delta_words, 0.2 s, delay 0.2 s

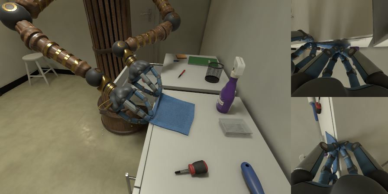R 1 420 433, 79 45 -41, 4 63 77, 9, tips 0 -15 181, 15 1 180, 2 14 180, -20 0 181. L 52 380 562, 64 56 -53, 14 59 80, 0, tips 0 8 180, 9 -1 182, -1 -12 180, -12 -5 178. Camera 1223, 0 59 81, 100 1 0

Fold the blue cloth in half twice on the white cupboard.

R down 2 near 1 tipaway 0 close 9t500501499i488498501m499489501r504500498 L right 0 close 1t500465474i451501457m501546460r542505466
